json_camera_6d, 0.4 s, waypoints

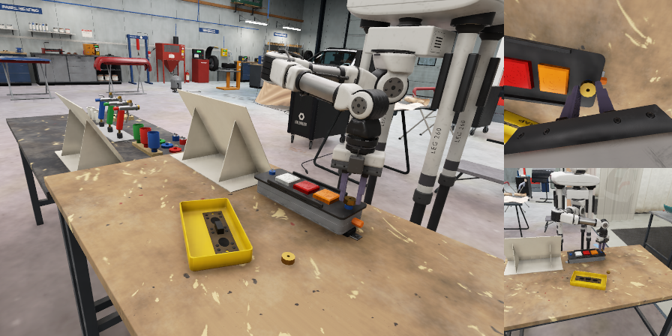R 240 71 726, -6 93 35, 91 20 -37, 27. Base. Camera 407, 6 -93 -36
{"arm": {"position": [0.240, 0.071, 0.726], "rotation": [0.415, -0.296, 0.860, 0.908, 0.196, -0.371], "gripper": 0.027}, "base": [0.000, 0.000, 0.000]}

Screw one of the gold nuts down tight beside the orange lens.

{"arm": {"position": [0.240, 0.071, 0.726], "rotation": [0.980, -0.012, 0.197, 0.188, 0.356, -0.915], "gripper": 0.021}, "base": [0.000, 0.000, 0.000]}
